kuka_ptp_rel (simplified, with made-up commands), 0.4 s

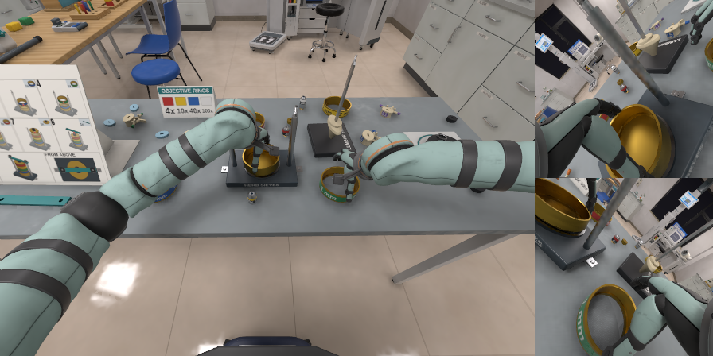R joints 92 72 -86 119 69 -74 104, 555 -197 44, 0 0 -100, 100 0 0, 81, tips 13 -28 92, 18 107 93, 3 107 94. L joints 74 29 -43 90 65 -98 75, 627 18 61, 0 -3 -100, -97 25 -1, 81, tips 13 17 100, 18 -92 102, 4 -92 105. Torso joints 136. Base. Head 0 36. Camera 223 -1 475, 62 0 -79, 0 -100 0

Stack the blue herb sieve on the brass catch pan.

R: PTP_REL {A1 -1.70, A2 -1.14, A3 -0.29, A4 -0.90, A5 -2.37, A6 0.70, A7 0.63}
L: PTP_REL {A1 -0.75, A2 -0.17, A3 -0.41, A4 -0.41, A5 -1.40, A6 1.47, A7 -0.68}
